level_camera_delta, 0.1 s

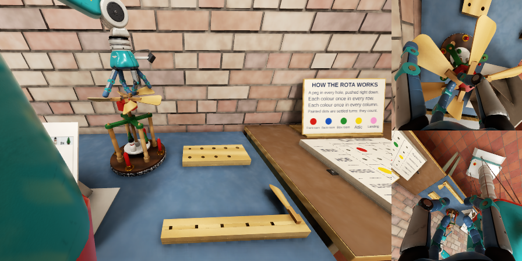R 368 -95 -150, -20 91 36, -96 -11 -26, 40, tips 0 -26 123, 27 0 123, 0 27 123, -27 0 123. L -233 97 485, 1 100 1, 87 -1 -49, 8, tips 0 10 124, 86 0 116, 0 -11 124, -90 0 114. Base. Head 46 28. Camera 1161, 0 47 88, 100 0 0

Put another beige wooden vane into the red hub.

R500500500500500500501t500500500i501500500m500500500r500500500 L499506500500500500492t500495498i500500500m500507497r500500500 B500500500
